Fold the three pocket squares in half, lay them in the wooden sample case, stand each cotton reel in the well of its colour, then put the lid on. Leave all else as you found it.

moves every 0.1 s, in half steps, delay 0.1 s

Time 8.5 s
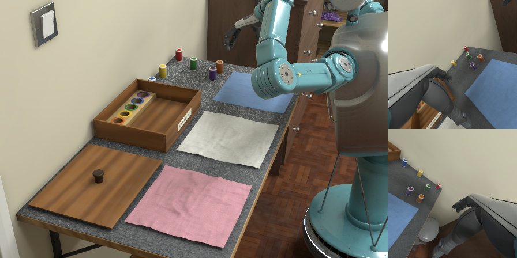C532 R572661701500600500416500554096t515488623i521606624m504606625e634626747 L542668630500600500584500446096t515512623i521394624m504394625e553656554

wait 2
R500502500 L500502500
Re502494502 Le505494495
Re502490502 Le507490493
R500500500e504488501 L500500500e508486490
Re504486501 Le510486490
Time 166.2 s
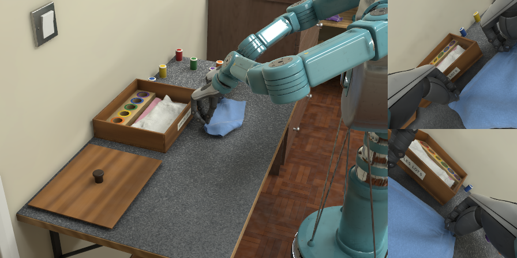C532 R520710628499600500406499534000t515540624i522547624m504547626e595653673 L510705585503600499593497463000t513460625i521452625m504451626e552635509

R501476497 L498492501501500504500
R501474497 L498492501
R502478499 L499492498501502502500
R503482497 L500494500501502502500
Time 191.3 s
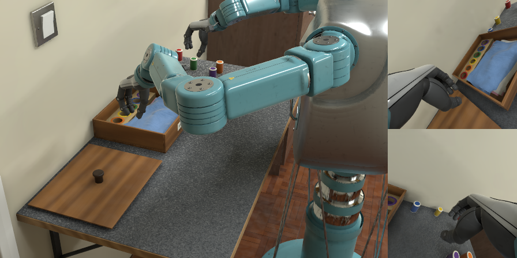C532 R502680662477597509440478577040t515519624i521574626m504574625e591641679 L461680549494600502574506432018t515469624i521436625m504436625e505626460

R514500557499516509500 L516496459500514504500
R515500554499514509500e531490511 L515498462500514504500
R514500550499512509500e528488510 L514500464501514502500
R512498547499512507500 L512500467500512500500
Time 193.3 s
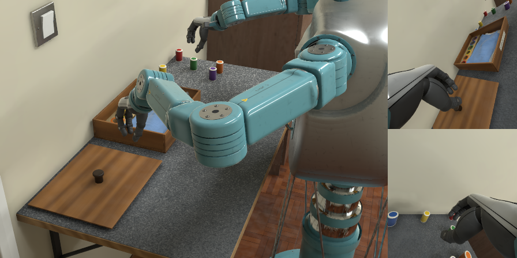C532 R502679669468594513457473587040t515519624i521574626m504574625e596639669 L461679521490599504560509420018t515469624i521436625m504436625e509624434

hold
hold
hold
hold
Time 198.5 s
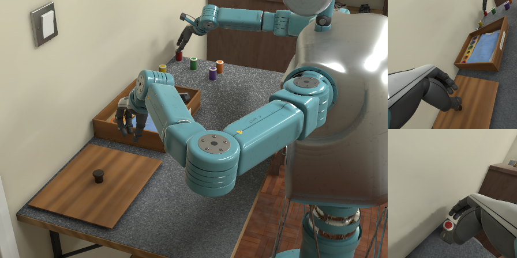C532 R488702718448585502503500600044t515518624i521576626m504576625e582660669 L461679521490599504560509420018t515469624i521436625m504436625e507638433

R496514501501500502500
R496516501
R498516501
R498512501
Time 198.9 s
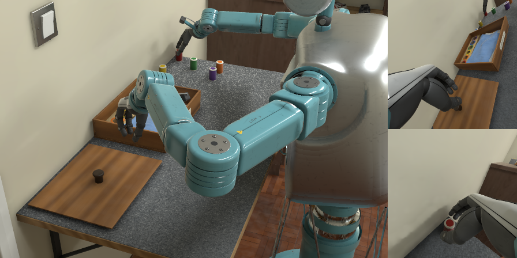C532 R488706718447585502503500600044t515518624i521576626m504576625e581661668 L461679521490599504560509420018t515469624i521436625m504436625e507638433

R498510501
hold
hold
hold
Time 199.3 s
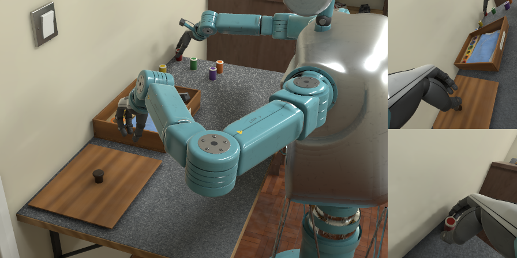C532 R487707718447585502503500600044t515518624i521576626m504576625e581662668 L461679521490599504560509420018t515469624i521436625m504436625e507638433

Rt500506500i500494500m500495500
hold
Ri500494500m500495500
Rt500504500i500494500m500495500
Rt500504500i500494500m500495500
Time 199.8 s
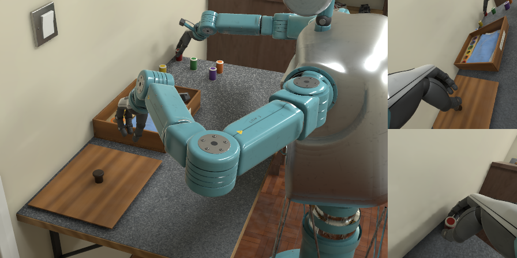C532 R487707718447585502503500600030t515524624i521568626m504569625e581662668 L461679521490599504560509420018t515469624i521436625m504436625e507638433

Rt500504500i500494500m500495500
Rt500504500i500494500m500495500
Rt500504500i500494500m500495500
Rt500499500i500499500m500498500
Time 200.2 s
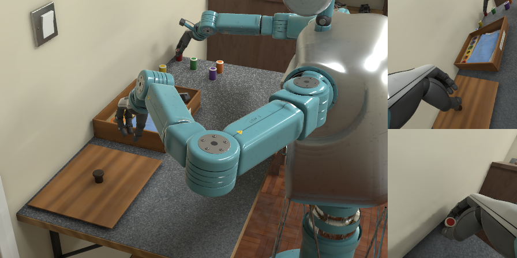C532 R487707718447585502503500600023t515526625i521563626m504565626e581662668 L461679521490599504560509420018t515469624i521436625m504436625e507638433

Rt500505499i500496499
Rt501511498i500494498m500499499
Rt501514496i500492497m500498498
Rm500497498
Rt501513497i499490497m500495499
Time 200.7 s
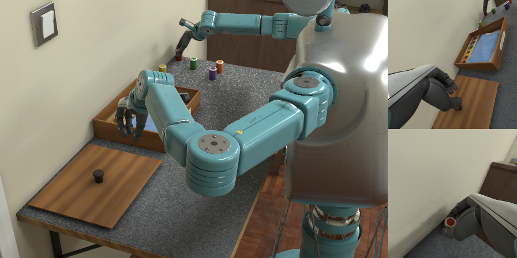C532 R487707718447585502503500600021t515528624i522563626m504565625e581662668 L461679521490599504560509420018t515469624i521436625m504436625e507638433

hold
hold
hold
hold
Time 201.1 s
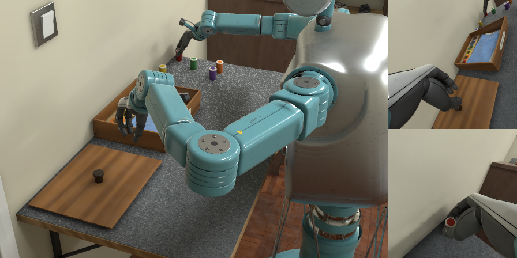C532 R487707718447585502503500600021t515527625i521562626m503564625e581662668 L461679521490599504560509420018t515469624i521436625m504436625e507638433

R500484500
R502468499
R502460499
R503462497
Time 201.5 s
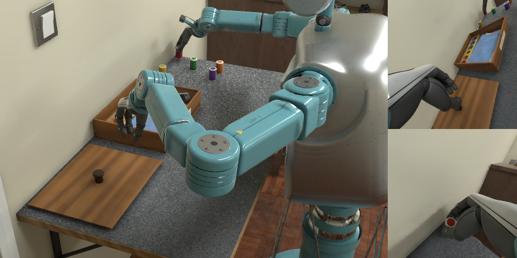C532 R488701718447585502503500600021t515527625i521562626m503564625e582660669 L461679521490599504560509420018t515469624i521436625m504436625e507638433

R503462490e510480509
R503462480500498500500
R504462468
R502462458500496500500
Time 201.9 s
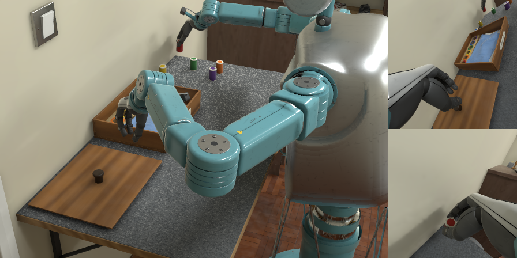C532 R488694714447585502503500600021t515527625i521562626m503564625e584657670 L461679521490599504560509420018t515469624i521436625m504436625e507638433

R501464448500494500500
R498468441499492498500
R495474439499494498500
R492480438500494500500
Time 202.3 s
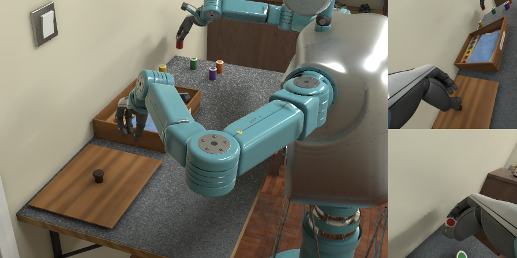C532 R488686700448585499498499600021t515527625i521562626m503564625e586655671 L461679521490599504560509420018t515469624i521436625m504436625e507638433

R491486439500494500500
R489490440499494498500
R486492439499494498500e486498497
R483492436498494501500e483498496
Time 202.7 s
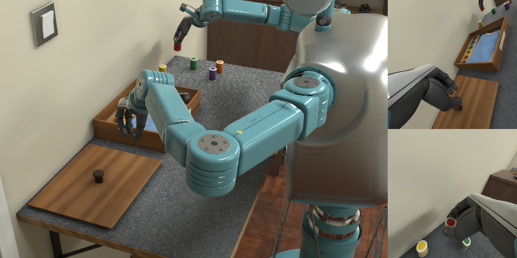C532 R486684689448586497494499600021t515527625i521562626m503564625e584656671 L461679521490599504560509420018t515469624i521436625m504436625e507638433

R481492432498494501500e477502492
R479492431500494500500e472506490
R478494429500494500500e467506487
R475496428500494500500e464506485
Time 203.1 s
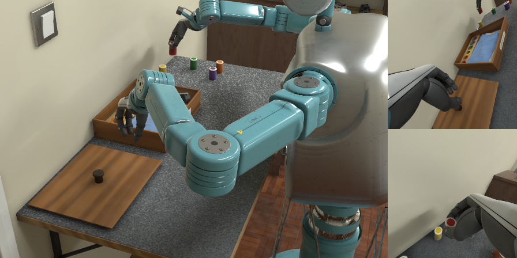C532 R481682674448585495490500599021t515527625i521562626m503564625e579656669 L461679521490599504560509420018t515469624i521436625m504436625e507638433

R474494424500494500500
R474494424500492500500
R471496423500492500500
R469496424499494498500
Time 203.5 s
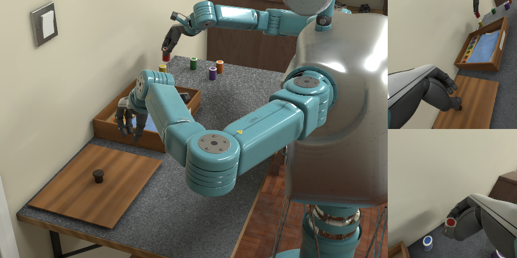C532 R476681658448585492485500599021t515527625i521562626m503564625e570658664 L461679521490599504560509420018t515469624i521436625m504436625e507638433

R469496424499494498500e449500471
R469498424500494500500e453498469
R469498424500494500500e454502467
R467500425500494500500e453504463
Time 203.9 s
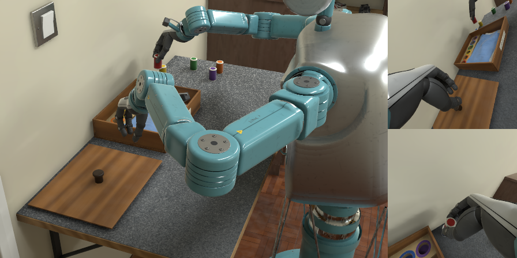C532 R468681639449586490480500598021t515527625i521562626m503564625e559658657 L461679521490599504560509420018t515469624i521436625m504436625e507638433

R466500427500494500500e455502462
R467498429500492500500e458500459
R466500427500492500500e459498456
R466502425500492500500e457498453
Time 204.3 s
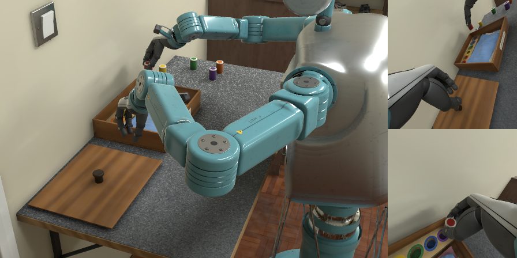C532 R462681626450586488476500597021t515527625i521562626m503564625e550658648 L461679521490599504560509420018t515469624i521436625m504436625e507638433

R463504424500490500500e458498450
R461502425500490500500e459496447
R464502426500492500500e462494444
R464506428499492498500e465494445
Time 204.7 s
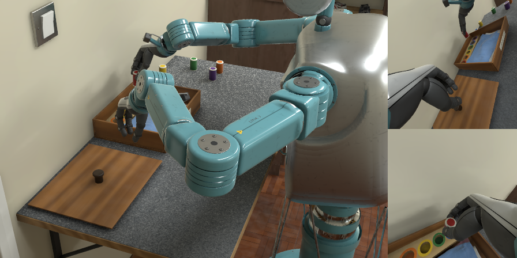C532 R454681610451586485469500595021t515527625i521562626m503564625e541658637 L461679521490599504560509420018t515469624i521436625m504436625e507638433

R463506431500492500500e469492444
R465506434500492500500
R470506441500492500500
R472508447500494500500
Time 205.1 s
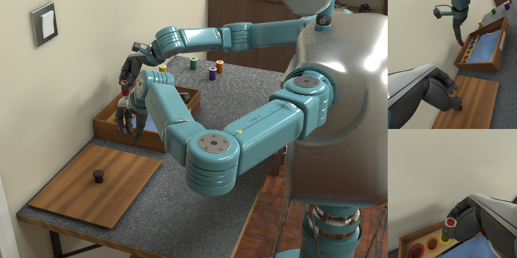C532 R447683595453586482464500593021t515527625i521562626m503564625e535656625 L461679521490599504560509420018t515469624i521436625m504436625e507638433

R472508453500496500500
R476508456500496500500e484482459
R481510463500496500500e485474467
R482510471e486476471
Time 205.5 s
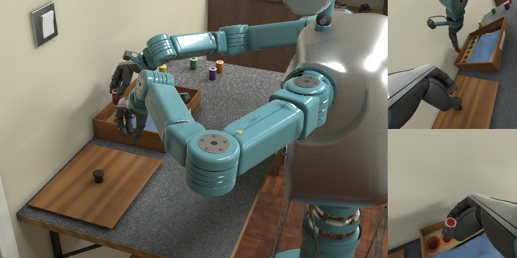C532 R442685586454587481461500592021t515527625i521562626m503564625e532653616 L461679521490599504560509420018t515469624i521436625m504436625e507638433

R484516476e490482474
R487526479t500513497i499492498m501495498e492488475
R489534483e495494478
R491542489
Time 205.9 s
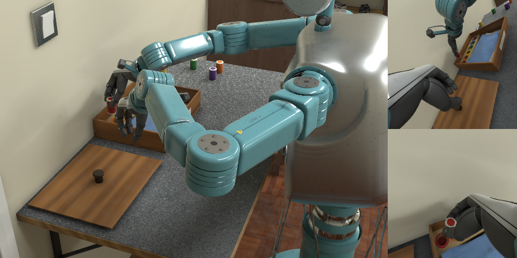C532 R439690581454587480461500592021t515527625i521562626m504564625e530650610 L461679521490599504560509420018t515469624i521436625m504436625e507638433

R492544490
R494542491
R498524494
hold
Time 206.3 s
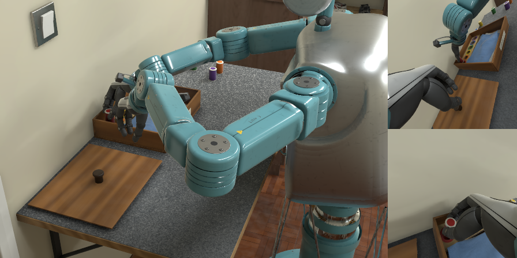C532 R437698580454586480461500592021t515527625i521562626m504564625e530654607 L461679521490599504560509420018t515469624i521436625m504436625e507638433

R500500500
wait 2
R500502500
R500504500
R500506500
R500506500
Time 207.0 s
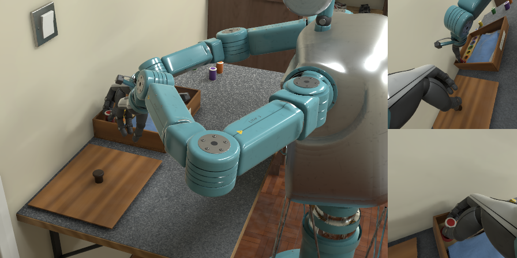C532 R437699580454586480461500592021t515527625i521562626m504564625e530654607 L461679521490599504560509420018t515469624i521436625m504436625e507638433

R500506500
R500508500
R500508500
R500508500
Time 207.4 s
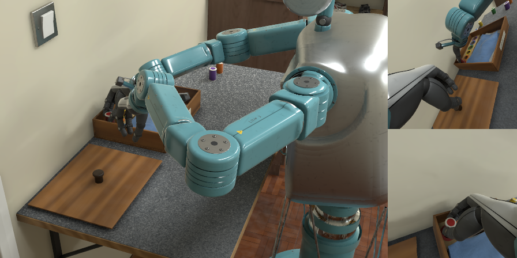C532 R437700580454586480461500592021t515527625i521562626m504564625e530655606 L461679521490599504560509420018t515469624i521436625m504436625e507638433

R500508500
R500508500
R500508500
R500508500
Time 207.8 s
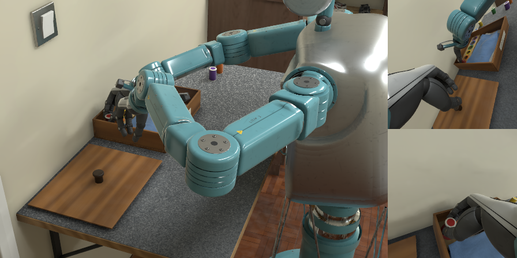C532 R437702580454587480461500592021t515527625i521562626m504564625e530656606 L461679521490599504560509420018t515469624i521436625m504436625e507638433

R500506500
R500504500
hold
hold
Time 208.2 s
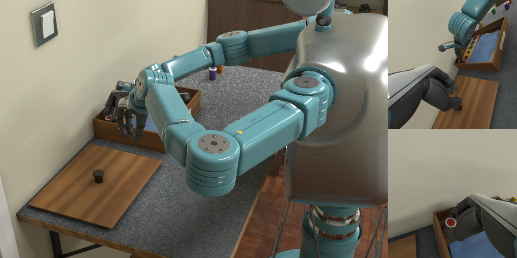C532 R437703580454587480461500592021t515527625i521562626m504564625e531656606 L461679521490599504560509420018t515469624i521436625m504436625e507638433

hold
Rt501507499i500496499m500498499
Rt500501500i500499500m500499500
Rt500499500i500501500m500501500
Rt500499500i500502500m500502500
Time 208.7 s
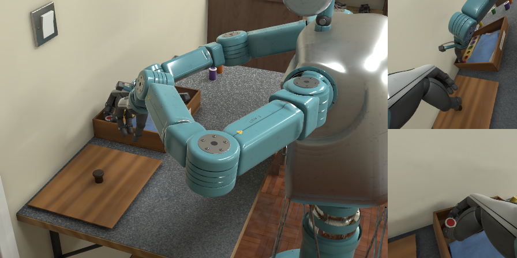C532 R437703580454586480461500592024t515525625i521563626m504565626e531656606 L461679521490599504560509420018t515469624i521436625m504436625e507638433

Rt500498500i500502500m500503500
Ri500503500
hold
Rt500501500i500503500
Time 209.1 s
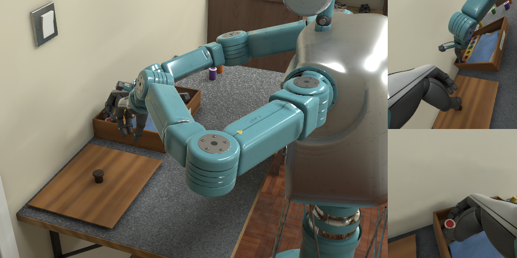C532 R437703580454586480461500592028t515524625i521567626m504568626e531656606 L461679521490599504560509420018t515469624i521436625m504436625e507638433

hold
hold
Rt500501499i500500499
hold
Rt500501500
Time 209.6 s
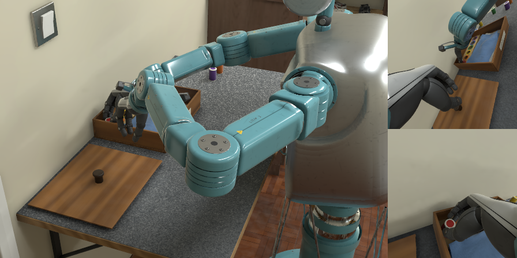C532 R437703580454586480461500592027t515525624i521567625m504568626e531656606 L461679521490599504560509420018t515469624i521436625m504436625e507638433

Rt500501500
hold
hold
R500490500
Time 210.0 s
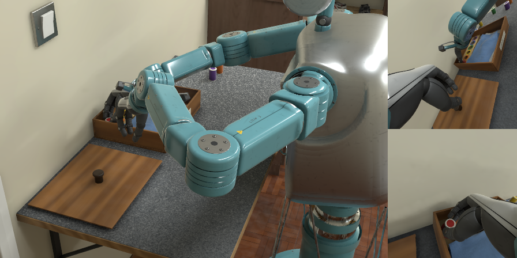C532 R437703580454586480461500592026t515526624i521567625m504568626e531656606 L461679521490599504560509420018t515469624i521436625m504436625e507638433

R500480500
R500476500
R500478500
R500478500
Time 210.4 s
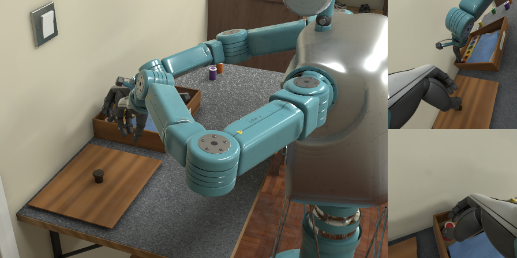C532 R437699580454587480461500592026t515526624i521567625m504568626e530654607 L461679521490599504560509420018t515469624i521436625m504436625e507638433

R500478500
R500486500
hold
hold
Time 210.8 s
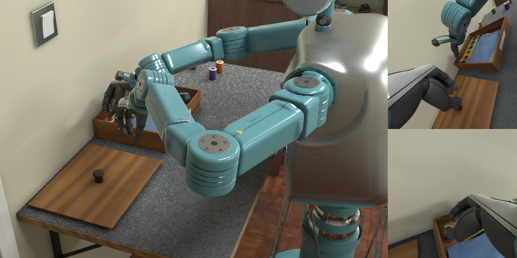C532 R437696580454586480461500592026t515526624i521567625m504568626e530653607 L461679521490599504560509420018t515469624i521436625m504436625e507638433

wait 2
R512492513t500494500i500506500m500505500e501492523
R524486523t500492500i500508500m500508500
R532480530
R534480531
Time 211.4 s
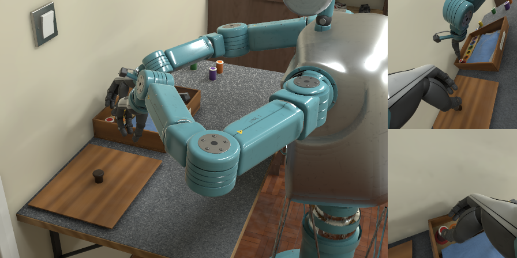C532 R442692585454586480461500592041t515519624i521575625m504575626e531652615 L461679521490599504560509420018t515469624i521436625m504436625e507638433

R536478535
R537478539
R541482542e520492561
R542488546
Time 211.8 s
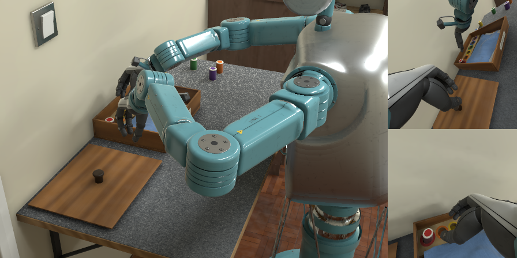C532 R451688593453586480461500592042t515519624i521575625m504576626e535652628 L461679521490599504560509420018t515469624i521436625m504436625e507638433

R544494549
R545500553
R548500556
R549500558e543498563
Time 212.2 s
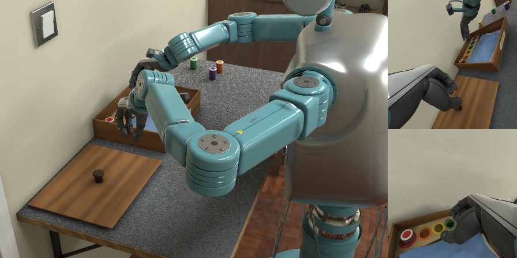C532 R461688604453586480461500592042t515519624i521575625m504576626e542653641 L461679521490599504560509420018t515469624i521436625m504436625e507638433

R550500560e547496563
R551500563e553498561
R554500564e561500560
R555500566e564498558
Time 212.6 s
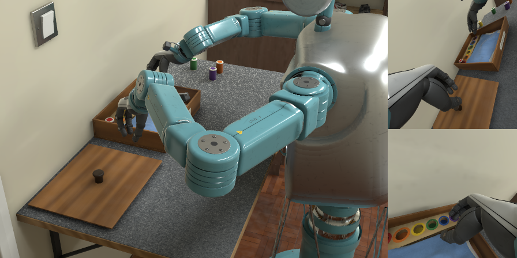C532 R472688618453586480461500592042t515519624i521575625m504576626e554652655 L461679521490599504560509420018t515469624i521436625m504436625e507638433

R556502568500500500500e570496556
R556502570e575496552
R556500570e580492548
R556502570498500501500e582490542
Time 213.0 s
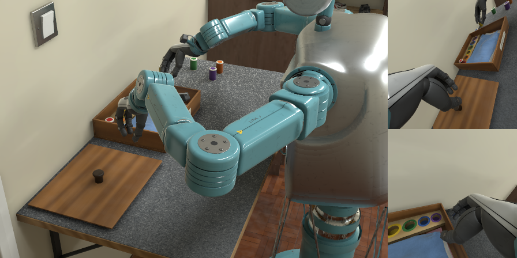C532 R483688631453586480461500592042t515519624i521575625m504576626e570651666 L461679521490599504560509420018t515469624i521436625m504436625e507638433

R554502571
R554502571
R554500571
R554502571
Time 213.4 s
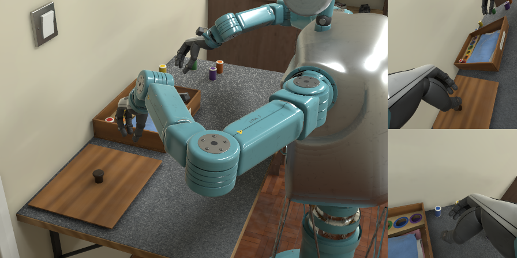C532 R494688646453586480461500592042t515519624i521575625m504576626e588649673 L461679521490599504560509420018t515469624i521436625m504436625e507638433

R552502570
R551502568
R550502566
R548502567
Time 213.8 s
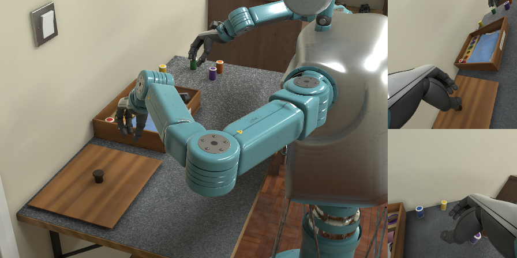C532 R507689662453586480461500592042t515519624i521575625m504576626e606645675 L461679521490599504560509420018t515469624i521436625m504436625e507638433

R547504567
R547508569
R550512570
R550518570
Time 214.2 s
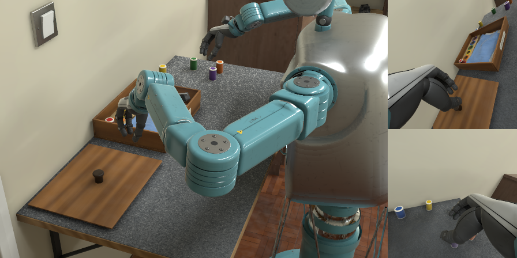C532 R516690675453586480461500592042t515519624i521575625m504576626e620641673 L461679521490599504560509420018t515469624i521436625m504436625e507638433

R546524566
R542528561
R532528547501500502500
R524530533
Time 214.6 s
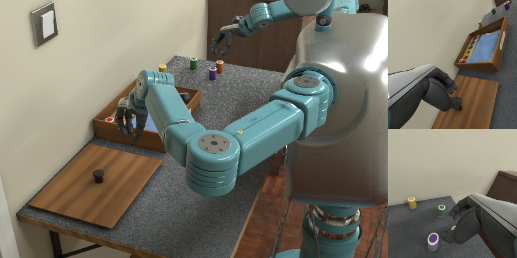C532 R524696688452586480460500592042t515519624i521575625m504576626e628638671 L461679521490599504560509420018t515469624i521436625m504436625e507638433

R514534518
R506536509
R501540502
R500540500
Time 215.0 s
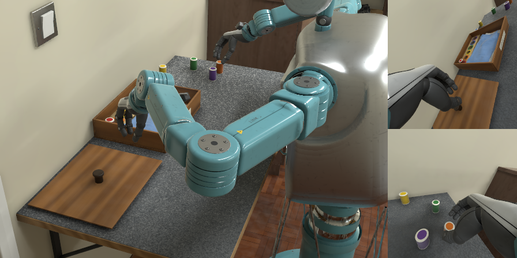C532 R526703691452585480460500592042t515519624i521575625m504576626e628639671 L461679521490599504560509420018t515469624i521436625m504436625e507638433

R500526500
hold
hold
hold
Rt500506500i500495500m500494500
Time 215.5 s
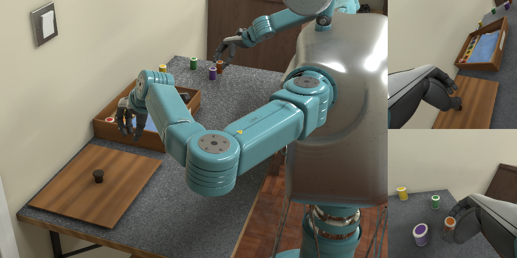C532 R526707691452585480461500592042t515519624i521575625m504576626e627640672 L461679521490599504560509420018t515469624i521436625m504436625e507638433

hold
Rt500506500i500495500m500494500
Rt500505500i500495500m500494500
Rt500504500i500495500m500494500
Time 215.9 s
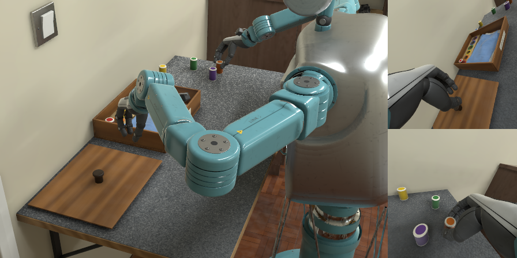C532 R526707691452585480461500592029t515525624i521569625m504569626e627640672 L461679521490599504560509420018t515469624i521436625m504436625e507638433

Rt500504500i500495500m500494500
Rt500501500i500495500m500497500
Rt500499500i500495500m500500499
Rt500503499i500499500m500497499
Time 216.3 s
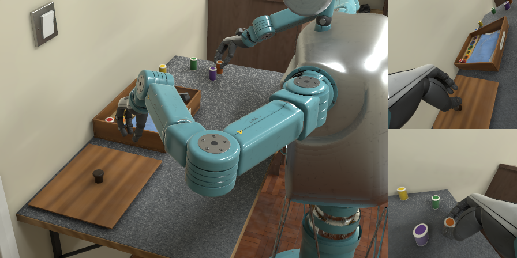C532 R526706691452585480461500592024t515525625i521564626m504565626e627640672 L461679521490599504560509420018t515469624i521436625m504436625e507638433

Rt501509498i500498499m500496499
Rt501512498i500497499m500496499
Rt501510498
Rt500509498i500495498m501496498
